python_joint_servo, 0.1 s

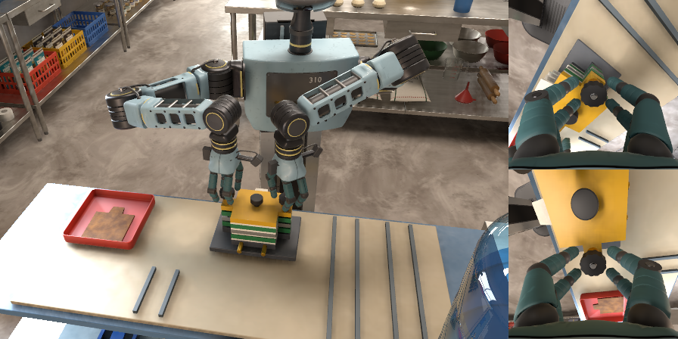R joints 90 60 -75 121 -82 103 -99, 397 -213 157, 0 0 -100, 95 -32 0, 38, tips 18 -27 131, 19 27 131, -19 27 131, -19 -26 131. L joints 126 -2 -116 82 -49 73 95, 427 -68 157, 0 0 -100, 90 43 0, 38, tips 19 27 131, 19 -27 131, -19 -27 131, -19 27 131. Torso joints 671. Base. Camera 1270 -171 897, -79 2 -61, 4 100 -1
right.servo_j([1.579, 1.044, -1.315, 2.113, -1.431, 1.795, -1.731])
right.gripper.move(0.038)
right.move_thumb(0.018, -0.027, 0.131)
right.move_index(0.019, 0.027, 0.131)
right.move_middle(-0.019, 0.027, 0.131)
right.move_ring(-0.019, -0.026, 0.131)
left.servo_j([2.193, -0.029, -2.025, 1.437, -0.855, 1.272, 1.650])
left.gripper.move(0.038)
left.move_thumb(0.019, 0.027, 0.131)
left.move_index(0.019, -0.027, 0.131)
left.move_middle(-0.019, -0.027, 0.131)
left.move_ring(-0.019, 0.027, 0.131)
torso.move(0.671)
base.move(0.000, 0.000, 0.000)

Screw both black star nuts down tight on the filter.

right.servo_j([1.570, 1.046, -1.310, 2.114, -1.436, 1.795, -2.430])
right.gripper.move(0.016)
right.move_thumb(0.018, -0.015, 0.131)
right.move_index(0.019, 0.015, 0.131)
right.move_middle(-0.019, 0.015, 0.131)
right.move_ring(-0.019, -0.015, 0.131)
left.servo_j([2.277, -0.079, -2.123, 1.434, -0.726, 1.210, 2.284])
left.gripper.move(0.015)
left.move_thumb(0.019, 0.015, 0.131)
left.move_index(0.019, -0.015, 0.131)
left.move_middle(-0.019, -0.016, 0.131)
left.move_ring(-0.019, 0.016, 0.131)
torso.move(0.672)
